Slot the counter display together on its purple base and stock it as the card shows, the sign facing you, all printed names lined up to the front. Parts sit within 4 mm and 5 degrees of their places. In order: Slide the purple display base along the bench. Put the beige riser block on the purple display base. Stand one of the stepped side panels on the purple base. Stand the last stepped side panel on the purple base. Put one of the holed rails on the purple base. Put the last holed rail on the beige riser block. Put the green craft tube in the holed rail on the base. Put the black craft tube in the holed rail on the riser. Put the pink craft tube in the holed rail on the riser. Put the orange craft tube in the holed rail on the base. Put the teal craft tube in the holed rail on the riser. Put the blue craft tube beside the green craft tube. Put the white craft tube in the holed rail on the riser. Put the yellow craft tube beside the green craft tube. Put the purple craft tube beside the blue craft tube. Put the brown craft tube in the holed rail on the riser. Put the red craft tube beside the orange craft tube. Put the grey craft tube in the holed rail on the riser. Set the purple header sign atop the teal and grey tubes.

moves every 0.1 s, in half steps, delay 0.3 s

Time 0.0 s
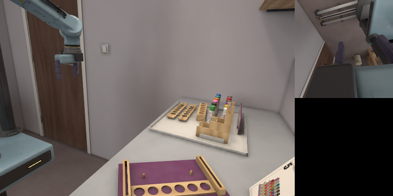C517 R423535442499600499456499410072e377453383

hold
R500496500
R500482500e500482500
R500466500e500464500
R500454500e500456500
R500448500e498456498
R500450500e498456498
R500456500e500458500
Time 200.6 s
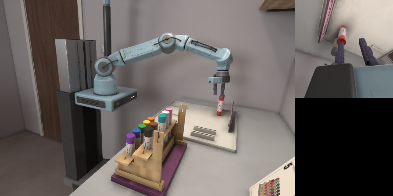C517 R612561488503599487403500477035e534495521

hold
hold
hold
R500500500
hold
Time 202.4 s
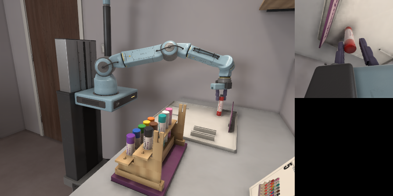C517 R615570488503599486403500477035e537505519

hold
hold
hold
hold
hold
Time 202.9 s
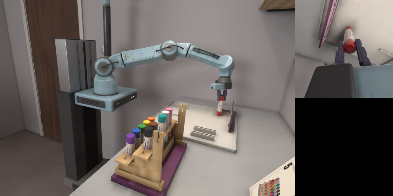C517 R615570488503599487403500477025e537505519

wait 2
R500492500
R500484500
R500468500
R496458496
R472462480
R447476462
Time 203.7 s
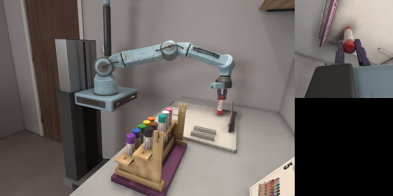C517 R615569489503599487403500477025e537504519

R432480453e469424510
R422478444498500502500
R415474440
R411474437
R411474437500498500500
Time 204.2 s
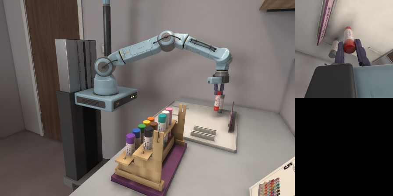C517 R606560481504599488403501477025e531489520

R413474438
R413474438
R413476438
R413474436
R411474437
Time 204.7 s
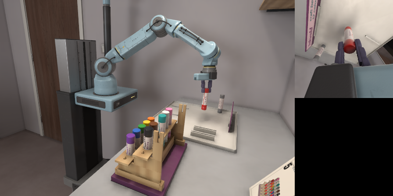C517 R581553464504599487403500475025e519469516

R413474438
R413476438
R411476437
R413476436498498500500
R415478434
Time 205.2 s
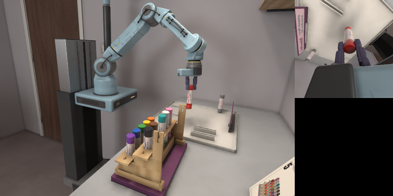C517 R557546448504599487403500475025e506457507

R417486432
R420498424
R429514417
R439528414
R451540415
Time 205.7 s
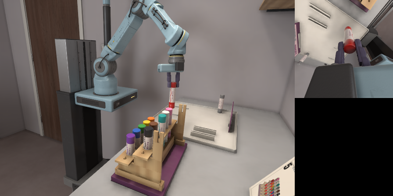C517 R533541430504599487403500474025e494450497

R462542427
R476532446
R485520467
R493508486
hold
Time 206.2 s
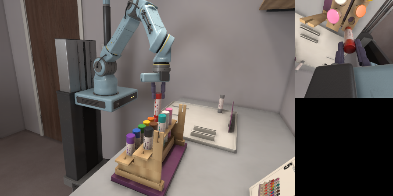C517 R517548407504599487403500474025e491456480

hold
hold
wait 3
R498504504490500497500e503490516
R495508508479500494500
R497510510483500493500
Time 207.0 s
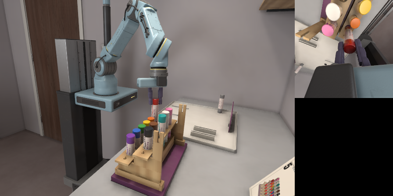C517 R515551403504599487403500475025e491458476

R496512506492500497500
R496510506
R497506512
R500506504506500502500
R503512492512500505500
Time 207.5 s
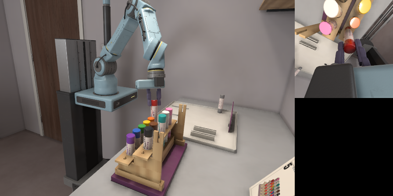C517 R514553405508597476403501475025e491455480

R505526484517500507500
R505536484514500505500
R503544490508500503500
R502544498
R502534500
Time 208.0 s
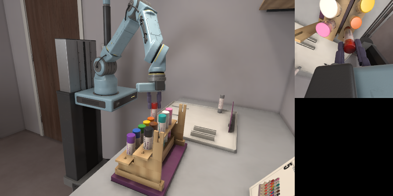C517 R515557404505598483403500474025e493459476

R500520500
R500510500
R500506500
hold
hold
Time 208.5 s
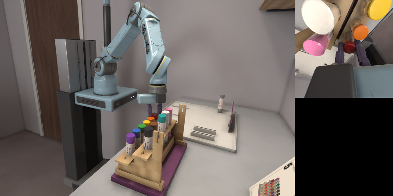C517 R515567403503599487403500474025e495465471

R500502500500500500514
R500502500500500500508
hold
hold
hold
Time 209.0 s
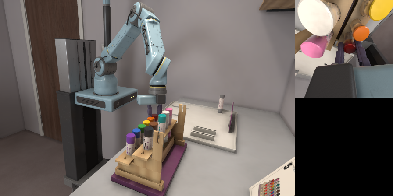C517 R515567403503599487403500474027e496465471

hold
R502496502
R504488502
R502468502
R506452506500498500505
R531456532500492500500
R561470560500486500500
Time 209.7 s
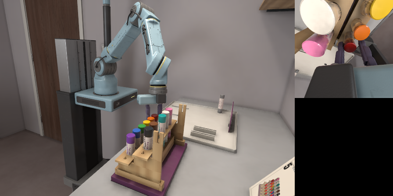C517 R516566403503599487403500474033e496465471

R576480574500482500497
R576482574500484500500
R574488575500486500500
R574492575500486500500
R574496575502482500500
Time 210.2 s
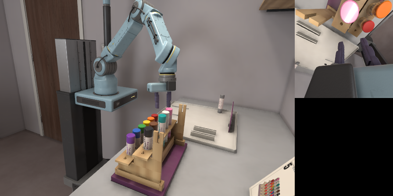C517 R527557414505599487406500466035e497459482

R576502574502476500500
R576506576500476500500
R574508577500480500500e531512544
R574508575500482500500
R576508574500482500500
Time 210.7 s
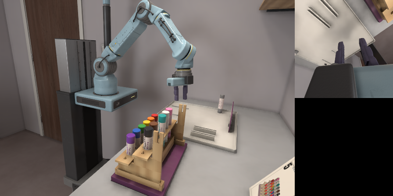C517 R547555435507599488413500450035e503458494

R574508575500484500500
R576508574500482498500
R576508574500482498500
R576508576500482500500
R574508577500482500500
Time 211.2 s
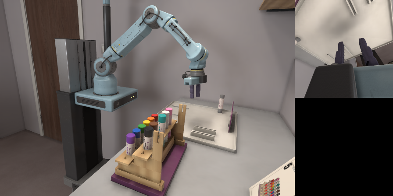C517 R568557455508599490424500436035e511462505

R574508575500482500500
R574508573500482500500
R576508576500482498500
R572508575500484498500
R572508573500484500500
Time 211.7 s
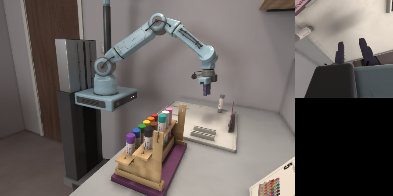C517 R589559476510599491436500423035e520470514

R574508573500482500500
R565508565500484500500
R548506551502488498500
R530504530502492498500
R515500513
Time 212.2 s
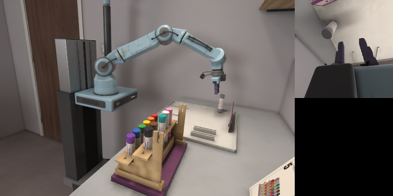C517 R610561496512599493450499414035e529484521

hold
R500500500500500500500
hold
R500500500
hold
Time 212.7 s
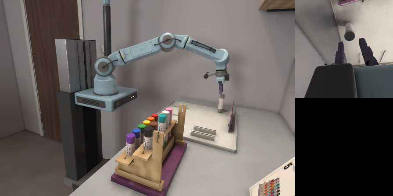C517 R617562504513599494456500410035e533492523

hold
R510504493
R517510489498500502500
R513522489
R504528496
R500526500
R500524500
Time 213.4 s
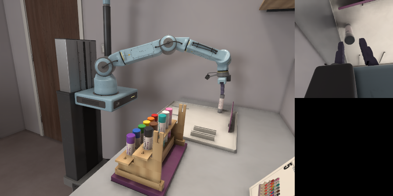C517 R620564503512599493456499410035e535496522

R500518500
R500512498
R500506498
hold
hold
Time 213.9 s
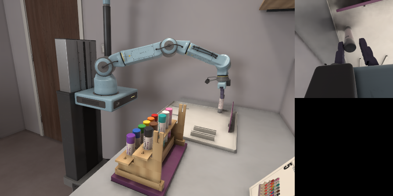C517 R620570502512599493456499410035e536500521

R500500500500500500465
hold
hold
hold
hold
hold
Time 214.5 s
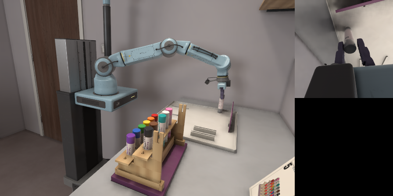C517 R620570502512599493456499410026e536500521

R500492500
R500484500
R498468500
R494456496
R473456482500496500500
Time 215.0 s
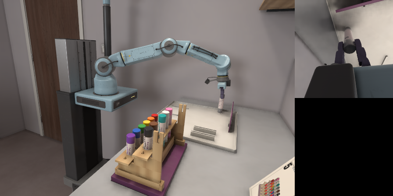C517 R620569502512599493456499410025e536500521

R445466464500490500500
R428468453500488500500
R420464448500488502500
R420464446500488502500e448422480
R419464442500488500500
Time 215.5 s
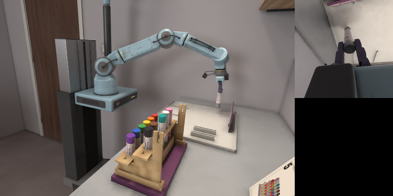C517 R611559497512599494460499408025e531487520

R419466436500488500500
R421468432500488500500
R424470430500486502500
R428472425500484502500
R430474421500484500500
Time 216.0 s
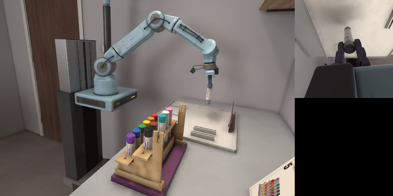C517 R589550481513599496471500404025e516465513

R432476421500484500500
R432474419498486500500
R433474417498486500500
R434476421500486500500
R434476421500488500500
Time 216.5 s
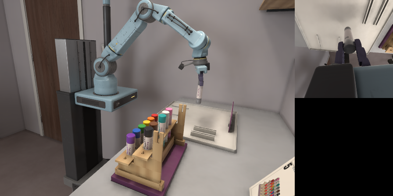C517 R569543460513599498485500401025e502455501

R432476419500488500500
R432476419500486502500
R434476419500486500500
R434474419500486500500
R432474419500486500500e471502466
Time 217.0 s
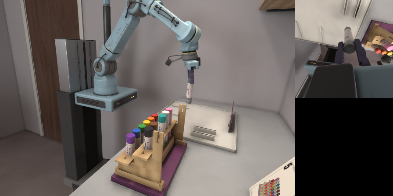C517 R550536438514599499498500400025e490450489

R432476419500488500500
R434478423500488500500
R434476421500486500500
R434476419500486500500
R432476419500486500500
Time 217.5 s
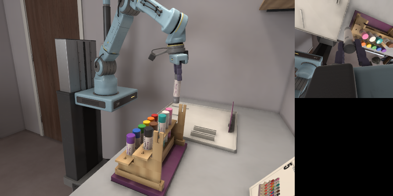C517 R532529415514599502511500401025e481450479

R432478419498484500500
R434482419498482500500
R448504420500482500500
R466536422500482500500
R493564434500484500500
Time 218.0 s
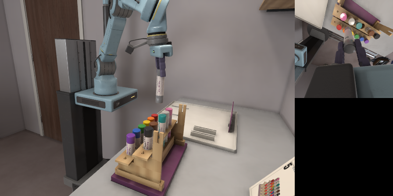C517 R513522393513599503526500403025e473455466

R519580458500486500500
R528574478500490500500
R523554488498494500500
R514530495498496500500
R506510500
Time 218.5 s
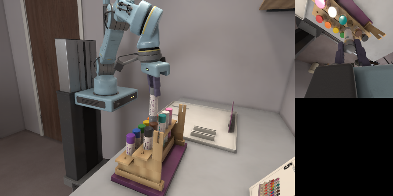C517 R509536377513599506541501409025e472471449

hold
hold
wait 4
R498508504492498495500
R499516508483496489500
R497514508485498491500
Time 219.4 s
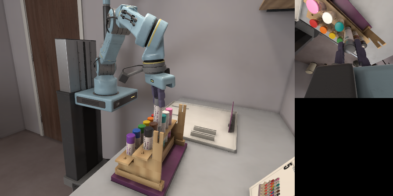C517 R512542376512599505543500410025e474476446

R496514504492500497500
R496510506
R495506510
R498504502504500502500
R503512492510500505500
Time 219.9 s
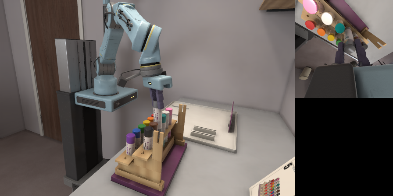C517 R511545377518598496544489411025e471469450

R507526485515500509500
R509536487515500509500
R505542492508500505500
R500542496
R498532500
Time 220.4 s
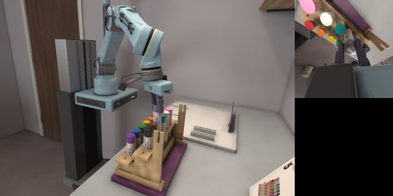C517 R512549376514599503544496410025e473474447

R500520500
R500512500
R500506500
R500502500
hold
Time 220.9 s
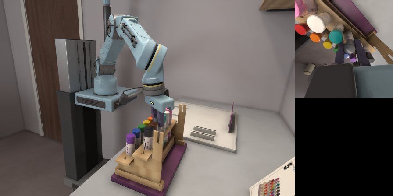C517 R512558375512599506544500410025e475481443

hold
R500502500502500500515
R500502500502500500508
R500502500500500500500
hold
hold
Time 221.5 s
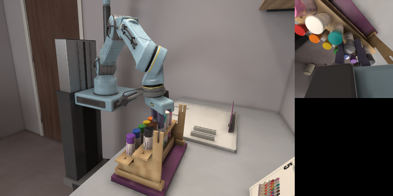C517 R512559375512599507544501410027e475482443

hold
R498496502
R498488504
R498468504
R504450506500500500491
R530440524498492500500
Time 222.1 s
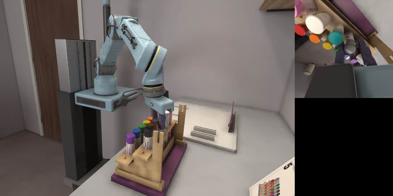C517 R512558376512599507544501410033e475482443

R557444544496486500500
R577454558496484500500
R579468562496484500500
R579488562494482500500
R581506564494480500500
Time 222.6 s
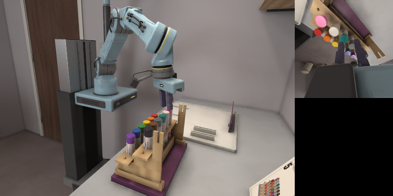C517 R521545382512599505550499413024e477475449

R583522562494478500500
R581534562494480500500e548506530
R577540560494482500500e548510530
R579540560494482500500e548514526
R577540558496484500500e546518525
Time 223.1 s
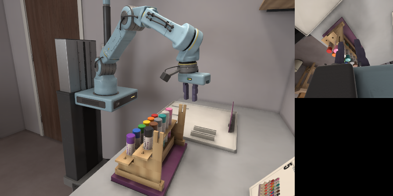C517 R543545400510599502565495425024e487470458

R577540560496484500500
R577540560494482500500
R579540560494482498500
R579540560496484498500
R575538560496484500500
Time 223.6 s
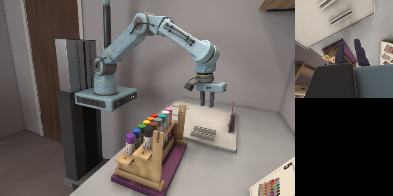C517 R564556416510600499577492437024e501475466

R573536559494484500500
R570536555494484500500
R553528540496488500500
R532518524498492498500
R513506509
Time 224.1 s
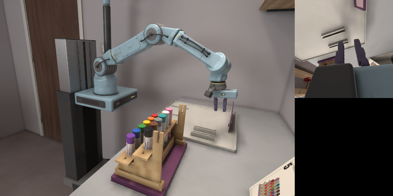C517 R585567433510599496586489450024e514485473

R504500504
hold
R500500500
hold
hold
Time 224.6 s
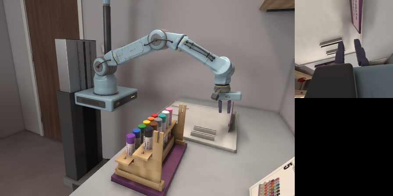C517 R592570437511599495589488455024e519490477

hold
R507500510
R518502523
R533504542500500502500
R544504555
R553506566
R555506570
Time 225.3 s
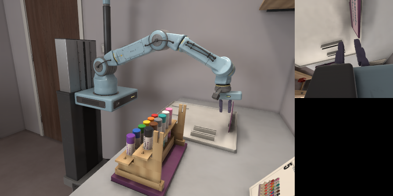C517 R594571441511599495589488455024e520491478

R556508574502498500500
R553508570
R544514553
R533524536
R519536517
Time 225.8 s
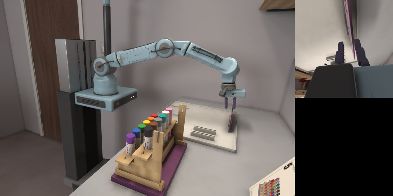C517 R609572460510599496589489456024e529500488

R510540503
R506530498
R506518498
hold
hold
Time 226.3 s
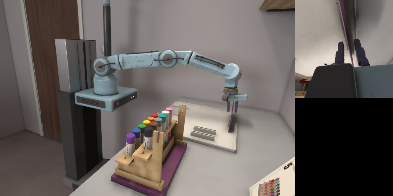C517 R616580466510599496589489456024e534514493

R500500500
R500500498500500502476
hold
hold
R500500502
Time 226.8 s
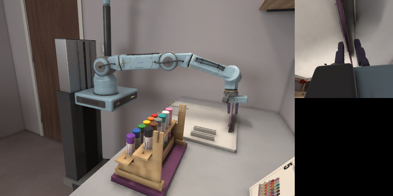C517 R617582466510599496589489456023e535517493

hold
hold
R500500500500500498500
hold
hold
